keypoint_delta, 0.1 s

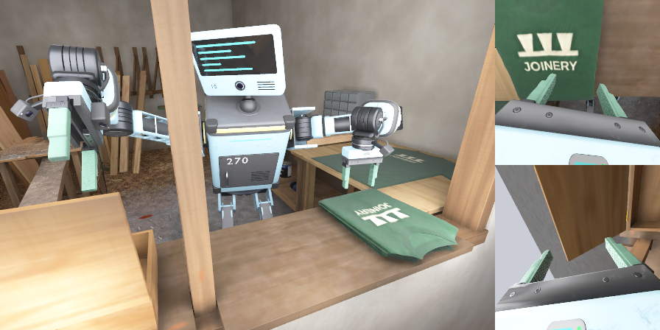R -255 120 334, 24 71 -66, -24 71 67, 101. L 351 329 721, 1 100 0, -99 1 -12, 78. Base. Camera 477, -1 34 94, 100 3 0

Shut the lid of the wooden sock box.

R503509489500500500500500501 B500500500
